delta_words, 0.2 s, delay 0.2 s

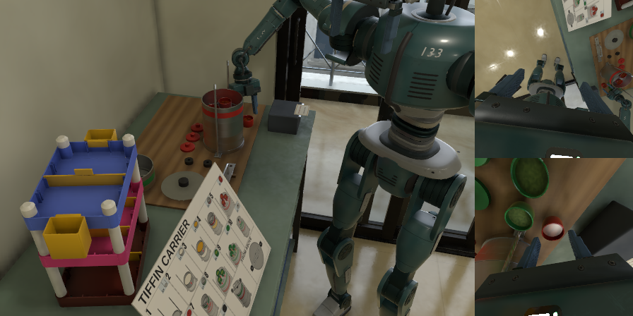R 31 855 1434, 13 97 -22, 88 -1 48, 55. L 236 329 835, 0 100 0, -66 0 75, 110. Base. Camera 916, 0 60 80, 100 1 0

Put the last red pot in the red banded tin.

R down 22 away 1 tipaway 0 L right 0 B500500500
